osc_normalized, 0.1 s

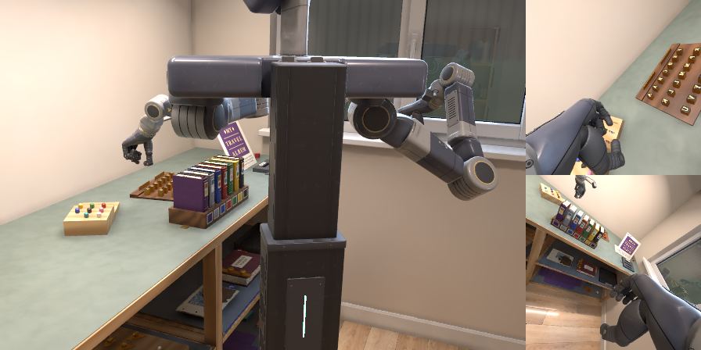R 323 -416 290, 14 0 -99, 78 62 11, 50, tips 15 14 124, 21 79 125, 4 79 125, -13 80 122, -27 82 109. L 555 391 162, 0 0 -100, -69 -72 0, 14, tips 17 -26 106, 17 -68 108, 6 -43 74, -10 -40 66, -21 -39 59. Base. Camera -1059 224 590, 95 -14 -28, -14 -99 2

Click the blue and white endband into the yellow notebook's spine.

[0.000, 0.000, 0.000, 0.000, 0.000, 0.000, -0.04, 0.000, 0.000, 0.000, 0.000, 0.000, 0.000, 0.000, 0.000, 0.000, 0.000, 0.000, 0.000, 0.000, 0.000, 0.000, -0.006, 0.095, -0.013, 0.004, 0.006, 0.116, 0.70, 0.000, 0.000, 0.000, 0.000, 0.000, 0.000, 0.000, 0.000, 0.000, 0.000, 0.000, 0.000, 0.000, 0.000, 0.000, 0.000, 0.000, 0.000]
